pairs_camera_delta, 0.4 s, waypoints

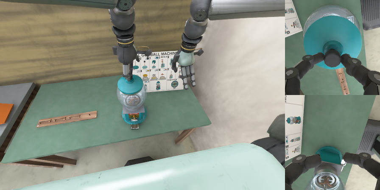R 192 -110 575, -1 60 80, 40 74 -55, 33, tips 0 -26 129, 23 98 133, 0 24 131, -23 100 132. L -60 -97 500, 0 61 79, -16 78 -60, 26, tips 0 22 145, 23 -102 129, 0 -21 147, -23 -100 132. Base. Camera 731, 0 -60 -80

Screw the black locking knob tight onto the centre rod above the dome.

R: position x=+0 y=+0 z=+0 grip=-1 thumb thumb_x=+0 thumb_y=+0 thumb_z=+0 index index_x=+0 index_y=+4 index_z=-4 middle middle_x=+0 middle_y=+0 middle_z=+0 ring ring_x=+0 ring_y=+4 ring_z=-4 | L: position x=-1 y=+1 z=+0 rotation rx=-0.1 ry=+20.6 rz=+27.3 grip=-18 thumb thumb_x=+0 thumb_y=-15 thumb_z=-6 index index_x=+0 index_y=+8 index_z=+6 middle middle_x=+0 middle_y=+22 middle_z=-10 ring ring_x=+0 ring_y=+7 ring_z=+6 | base forward=+0 left=+0 turn_left=+0.0
